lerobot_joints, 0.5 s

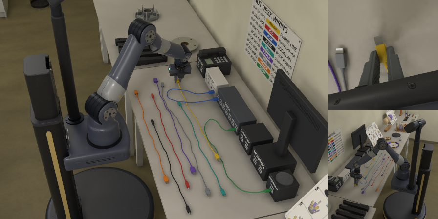R joints -29 46 78 21 47 -70, 506 316 36, 3 31 -95, 100 -6 1, 14. Torso joints 383. Base. Camera -38 -1305 1280, 21 73 -65, 96 -26 2
{"j1.pos": -29.2, "j2.pos": 46.2, "j3.pos": 78.1, "j4.pos": 20.7, "j5.pos": 47.2, "j6.pos": -70.3, "grip.pos": 13, "t1.pos": 383.4, "forward.pos": 0.0, "left.pos": 0.0, "turn_left.pos": 0.0}

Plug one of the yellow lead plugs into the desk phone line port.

{"j1.pos": -32.3, "j2.pos": 45.1, "j3.pos": 71.8, "j4.pos": 12.9, "j5.pos": 48.2, "j6.pos": -39.0, "grip.pos": 0, "t1.pos": 383.4, "forward.pos": 0.2, "left.pos": 0.0, "turn_left.pos": 0.0}
